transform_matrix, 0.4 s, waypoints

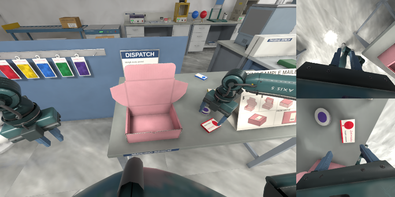R 413 -338 901, 4 0 -100, -87 -50 -4, 86. L 334 297 951, 0 0 -100, 42 -91 0, 28. Base. Head -6 42. Camera 112 -9 1315, 74 -8 -67, -11 -99 0
right matrix: 0.497 -0.867 0.042 0.413 -0.868 -0.497 0.000 -0.338 0.021 -0.037 -0.999 0.901; gripper: 0.086
left matrix: 0.909 0.416 -0.002 0.334 0.416 -0.909 0.000 0.297 -0.001 -0.001 -1.000 0.951; gripper: 0.028
base: 0.000 0.000 0.000
head: -0.106 0.734

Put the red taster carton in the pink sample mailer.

right matrix: 0.355 -0.935 -0.010 0.410 -0.935 -0.355 -0.004 -0.361 0.000 0.011 -1.000 0.898
left matrix: 0.908 0.418 -0.007 0.333 0.418 -0.908 0.004 0.300 -0.005 -0.006 -1.000 0.951
